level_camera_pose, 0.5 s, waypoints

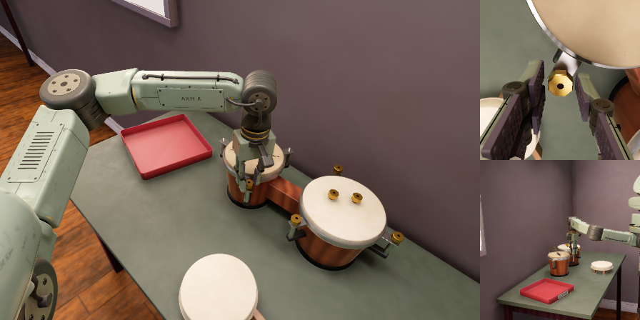R 57 521 495, 0 100 0, 94 0 34, 29. Base. Camera 697, 4 68 74, 100 -7 0
R514630374500600500594500534029 B500500500

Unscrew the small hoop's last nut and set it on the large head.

R514630374500600500586500449020
